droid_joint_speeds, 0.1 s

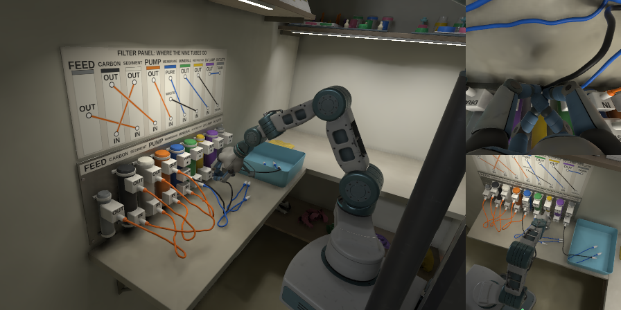R joints 63 -76 24 108 -4 12 -50, 646 -5 938, 56 20 -81, 29 86 42, 0, tips 0 -18 155, 11 0 154, 0 -15 133, -1 0 148. Torso joints 579. Base. Camera -102 664 1472, 64 -65 -40, -68 -72 8

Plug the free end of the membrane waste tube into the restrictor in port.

[0.01, -0.01, -0.01, 0.01, 0.00, 0.00, 0.00, 0.90, 0.000, 0.000, 0.000, 0.000, 0.000, 0.000, 0.000, 0.000, 0.000, 0.010, 0.000, -0.007, 0.000, 0.000, 0.000, 0.00]
